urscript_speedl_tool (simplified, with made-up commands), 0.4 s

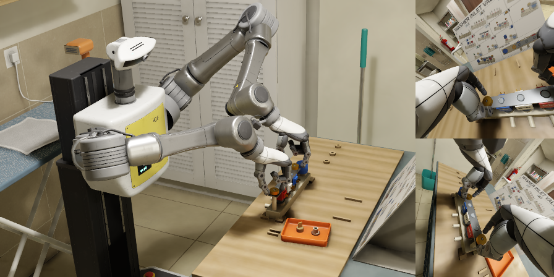R 135 848 1492, 4 100 1, 93 -4 36, 17, tips 15 28 134, 16 74 136, 7 47 79, -11 43 71. L 208 847 1629, 4 100 0, -100 4 9, 17, tips 15 -27 134, 17 -74 135, 7 -47 81, -11 -43 71. Base. Camera 954, -2 42 91, 100 6 0

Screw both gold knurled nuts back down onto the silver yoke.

right: speedl(in_tool([0.001, 0.001, -0.001, 0.00, 0.00, 0.04]), a=5)
right: rq_move(231)
right: set_thumb([0.003, 0.010, 0.001])
right: set_index([0.001, -0.017, 0.000])
right: set_middle([0.000, 0.000, 0.000])
right: set_ring([0.000, 0.000, 0.000])
left: speedl(in_tool([0.002, 0.000, 0.002, 0.00, 0.00, 0.04]), a=5)
left: rq_move(235)
left: set_thumb([0.002, -0.015, 0.000])
left: set_index([0.000, 0.013, 0.000])
left: set_middle([0.000, 0.000, 0.000])
left: set_ring([0.000, 0.000, 0.000])
set_base([0.000, 0.000, 0.000])
